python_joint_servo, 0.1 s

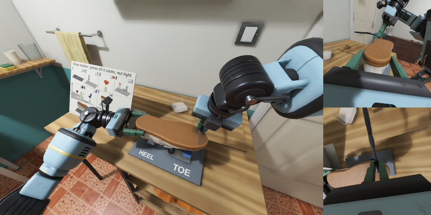R joints 144 45 -100 127 -91 82 110, 460 -167 171, 31 2 -95, -46 -87 -17, 12. L joints 70 22 -31 85 -59 76 -70, 515 34 141, -23 -97 -1, -97 23 -2, 75. Torso joints 356. Base. Camera 216 -7 467, 77 -7 -64, -8 -100 0
right.servo_j([2.508, 0.792, -1.742, 2.211, -1.587, 1.423, 1.923])
right.gripper.move(0.012)
left.servo_j([1.226, 0.376, -0.535, 1.490, -1.022, 1.335, -1.224])
left.gripper.move(0.075)
torso.move(0.356)
base.move(0.000, 0.000, 0.000)

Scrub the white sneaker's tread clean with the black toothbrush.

right.servo_j([2.507, 0.785, -1.734, 2.240, -1.580, 1.425, 1.960])
right.gripper.move(0.000)
left.servo_j([1.222, 0.379, -0.534, 1.500, -1.028, 1.321, -1.219])
left.gripper.move(0.066)
